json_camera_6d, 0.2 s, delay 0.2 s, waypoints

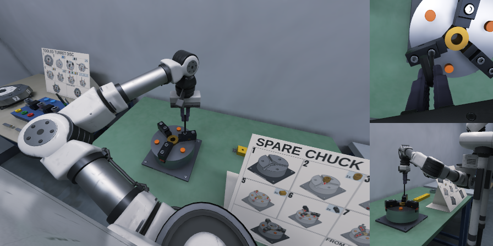R 1 -21 533, 0 72 69, -100 3 -3, 8. Base. Camera 612, 0 -72 -70
{"arm": {"position": [0.001, -0.021, 0.533], "rotation": [0.039, 0.694, -0.719, -0.999, 0.025, -0.029], "gripper": 0.008}, "base": [0.000, 0.000, 0.000]}

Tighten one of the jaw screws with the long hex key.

{"arm": {"position": [-0.003, -0.023, 0.534], "rotation": [-0.785, 0.430, -0.446, -0.619, -0.546, 0.564], "gripper": 0.000}, "base": [0.000, 0.000, 0.000]}
